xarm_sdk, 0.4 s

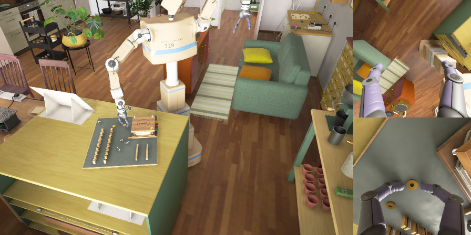R 250 -552 8, 0 0 -100, 93 36 0, 31, tips 0 -24 130, 0 24 131. L 339 423 615, 0 0 -100, 0 -100 0, 126, tips 0 75 146, 0 -74 147. Base. Camera 1720 -840 1241, -69 35 -63, 46 89 -1
right.set_servo_cartesian([250.1, -552.3, 8.0, -179.8, 0.1, 111.0])
right.set_gripper_position(211)
right.move_thumb(0.0, -23.7, 130.2)
right.move_index(0.0, 24.2, 130.7)
left.set_servo_cartesian([339.0, 423.4, 615.0, 180.0, 0.1, 0.0])
left.set_gripper_position(850)
left.move_thumb(0.0, 74.5, 146.0)
left.move_index(0.0, -74.1, 146.5)
base.move(0.0, 0.0, 0.0)

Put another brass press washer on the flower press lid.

right.set_servo_cartesian([250.0, -552.0, 8.0, -179.8, 0.1, 111.0])
right.set_gripper_position(124)
right.move_thumb(0.0, -18.6, 130.2)
right.move_index(0.0, 15.9, 130.7)
left.set_servo_cartesian([338.9, 423.5, 615.0, 180.0, 0.1, 0.0])
base.move(-0.1, -0.1, 0.0)
